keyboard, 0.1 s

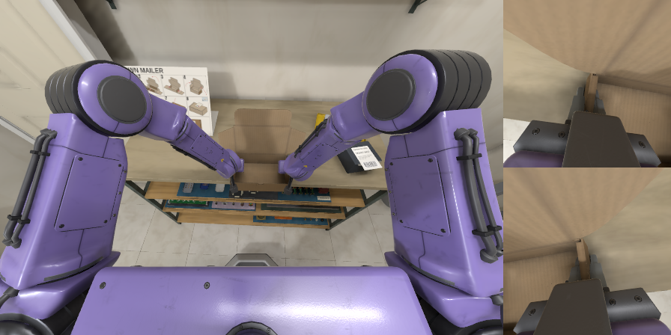R 150 623 402, 2 85 53, 100 0 -3, 14. L -75 625 408, 2 86 51, 100 0 -3, 14. Base. Head 0 57. Camera 1496, 0 84 54, 100 0 0

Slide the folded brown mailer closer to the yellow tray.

R> x2 L> x3
